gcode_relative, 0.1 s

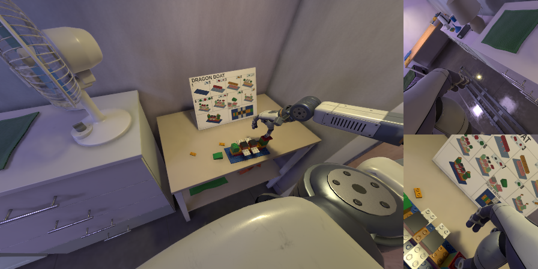R 376 -516 119, 0 0 -100, 100 4 0, 55, tips 15 12 125, 24 82 126, 6 81 126, -10 40 66, -21 39 59. L 323 242 522, -5 4 -100, -45 -89 -2, 96, tips 15 12 123, 21 -106 124, 4 -106 125, -13 -107 122, -28 -104 102. Base. Head -29 48. Camera 119 -38 601, 58 -33 -74, -49 -87 0

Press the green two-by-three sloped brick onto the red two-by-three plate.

T1 G91 G1 X0.9 Y5.5 Z-0.2 A0.0 B0.0 C4.0 S51.1
T1 M100 (thumb) 0.1 1.2 0.0
